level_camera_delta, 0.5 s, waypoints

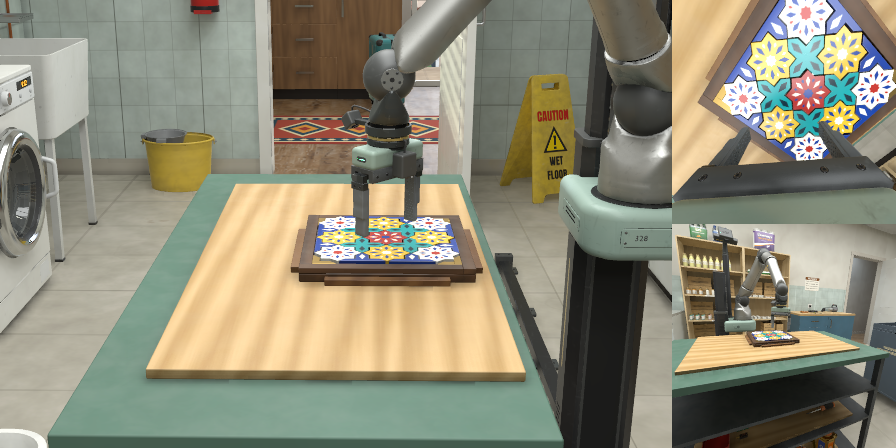R 76 440 1369, 0 100 1, 73 0 69, 98. Camera 529, 0 31 95, 100 1 0

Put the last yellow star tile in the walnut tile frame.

R504420552499501500512
